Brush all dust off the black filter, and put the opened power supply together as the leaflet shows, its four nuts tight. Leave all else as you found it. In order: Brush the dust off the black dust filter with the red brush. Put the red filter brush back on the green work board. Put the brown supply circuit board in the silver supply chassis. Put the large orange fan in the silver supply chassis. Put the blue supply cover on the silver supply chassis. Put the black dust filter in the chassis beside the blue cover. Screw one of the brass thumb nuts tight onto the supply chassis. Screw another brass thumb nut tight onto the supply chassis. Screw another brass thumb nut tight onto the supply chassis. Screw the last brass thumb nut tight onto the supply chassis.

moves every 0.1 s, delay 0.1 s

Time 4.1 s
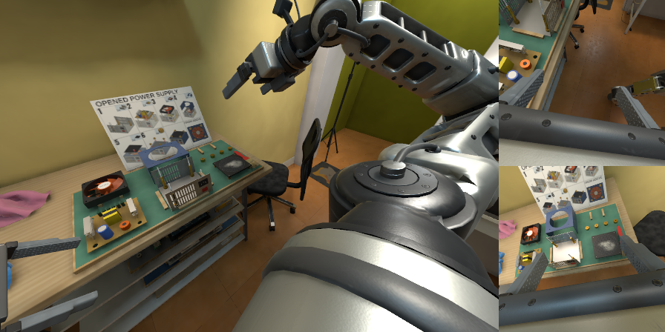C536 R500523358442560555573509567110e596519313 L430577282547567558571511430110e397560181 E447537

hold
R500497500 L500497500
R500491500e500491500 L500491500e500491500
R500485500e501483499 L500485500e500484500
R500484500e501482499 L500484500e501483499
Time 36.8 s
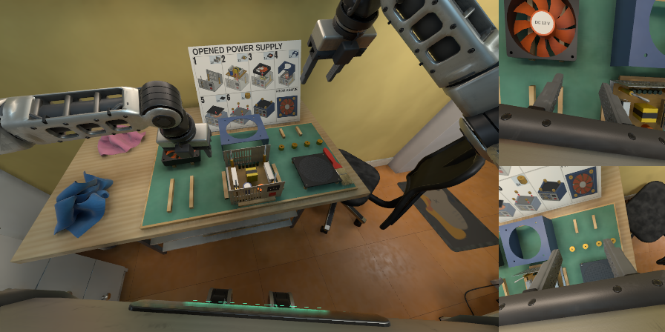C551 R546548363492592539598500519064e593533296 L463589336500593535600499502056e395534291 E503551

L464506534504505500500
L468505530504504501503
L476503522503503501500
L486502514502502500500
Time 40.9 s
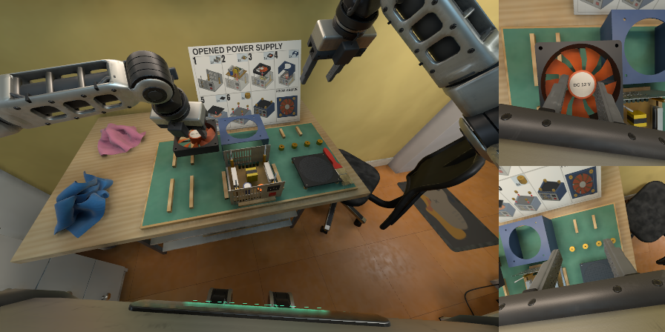C551 R546548363492592539598500519064e593533296 L466577343503591542600500492041e397530293 E503551

L545492478
L548503477
L548509476
L546511477
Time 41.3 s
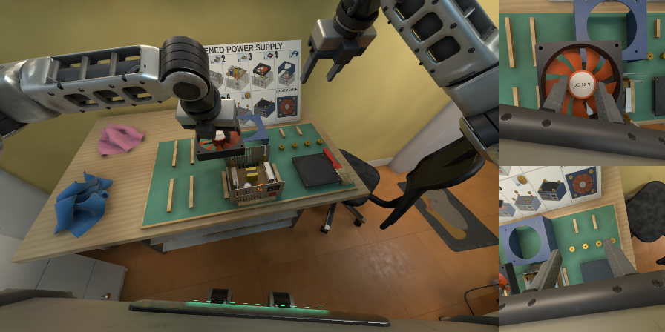C551 R546548363492592539598500519064e593533296 L482572335503591542600500492041e412528303 E503551

L541511479
L531508485
L519505491
L508502496
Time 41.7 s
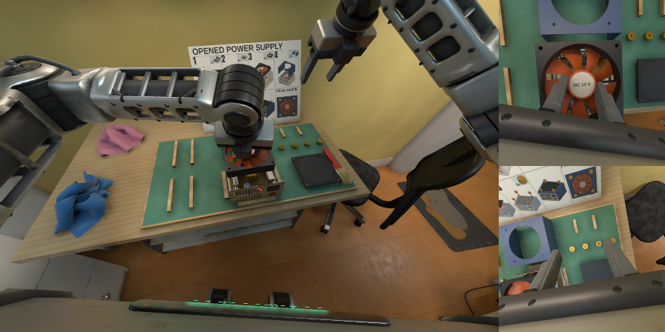C551 R546548363492592539598500519064e593533296 L502576325503591542600500492041e428531309 E503551

hold
hold
L500500500
L500501500
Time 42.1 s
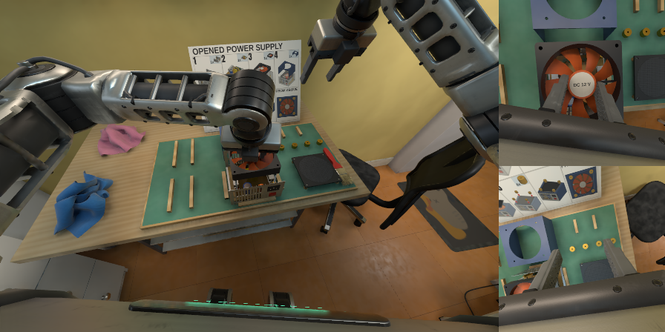C551 R546548363492592539598500519064e593533296 L504577324504591542600500492041e431531310 E503551

L500504500
L500506500500500501500
L500507500
L500508499
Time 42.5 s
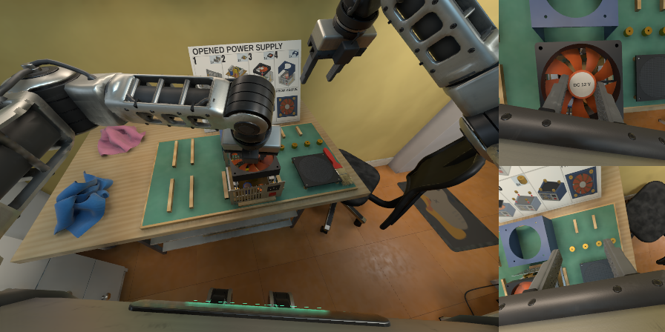C551 R546548363492592539598500519064e593533296 L504579324503591542600501492041e431532310 E503551

L500510499
L500512500
L500514500
L500514500
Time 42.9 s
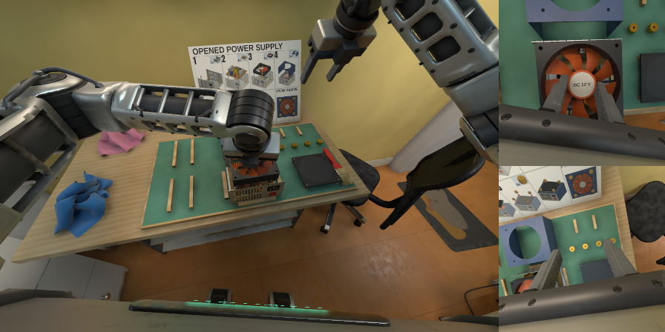C551 R546548363492592539598500519064e593533296 L504584324503591542600501492041e431534310 E503551

L500513500
L500510500
L500506500
L500504500
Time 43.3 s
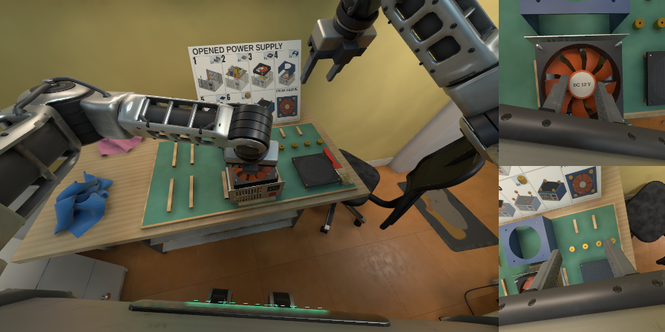C551 R546548363492592539598500519064e593533296 L504588324503591542600501492041e431537309 E503551

hold
hold
hold
L500500500500500500516
hold
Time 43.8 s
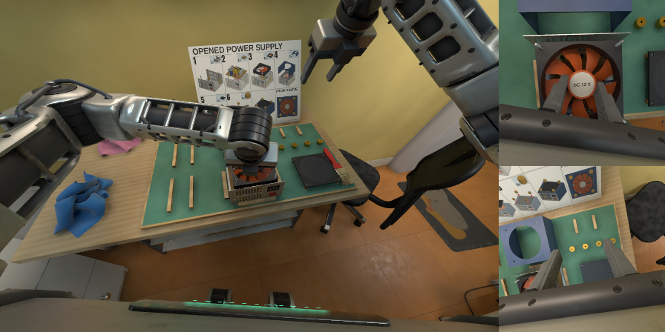C551 R546548363492592539598500519064e593533296 L504590324503591542600501492041e431537309 E503551

hold
hold
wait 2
R495504500 L499495499
R488508501 L497489497499499500490
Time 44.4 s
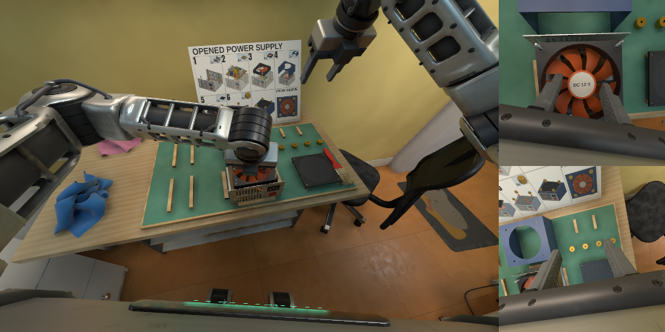C551 R546548364492592539598500519064e593533296 L504590324503591542600501492057e431537309 E503551

R476516502 L490482493498498500500
R467523502 L482477487496496500480
R459528502 L473473480495494499500
R456531502 L466473475493493499486
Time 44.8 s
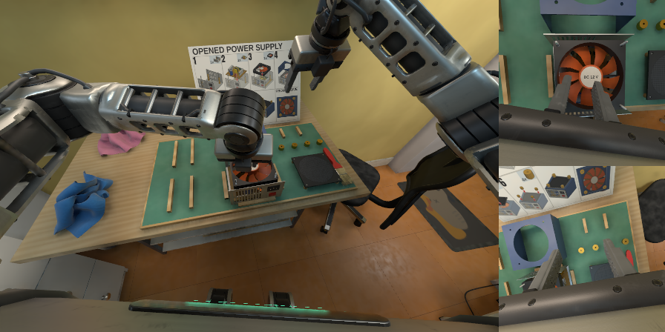C551 R537554364492592539598500519064e588536298 L500583321502592539600500495032e428534309 E503551

R454532502 L463473473493493500500e470483490
R454532502 L462473472492492500491
R455531502 L462473472492492500500
R455531502 L462474472492492500500e465471480
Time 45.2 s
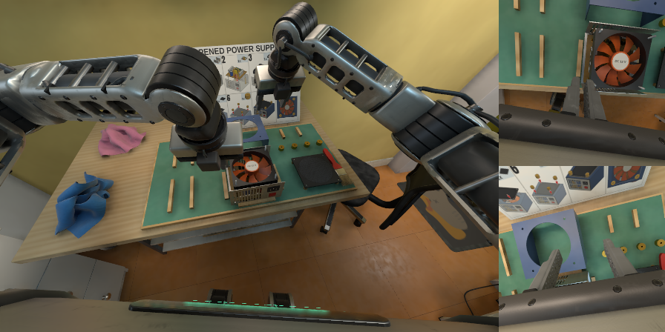C551 R516570365492592539598500519064e576541301 L483570309499596528600499507008e415528305 E503551

R458529502 L464476474493492500500e466469477
R463526501 L469478476493493500492e470481478
R473518501 L478483482494495500500e481491484
R483512501 L486490489496497500500
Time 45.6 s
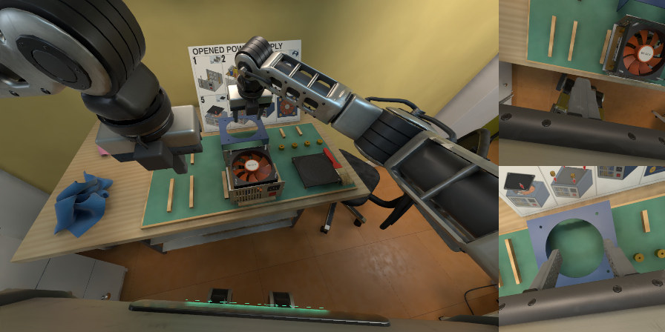C551 R499581366492592539598500519064e562545303 L469560298497598519599500517000e401518296 E503551

R493505501 L494496495
hold
L500500500
hold
R500500500 L500500500
R500502500
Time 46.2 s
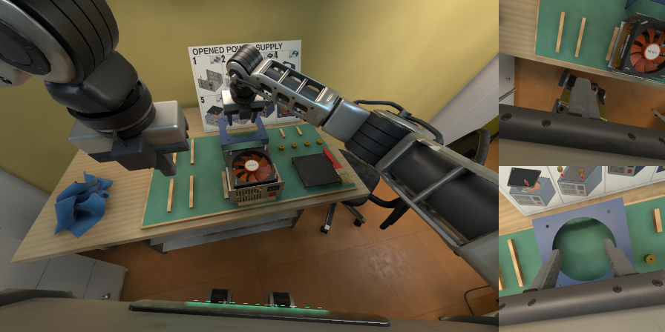C551 R496583366492592539598500519064e558546303 L466558296497599517598500519000e398517293 E503551

R500505500
R500509500
R500512500
R501513500
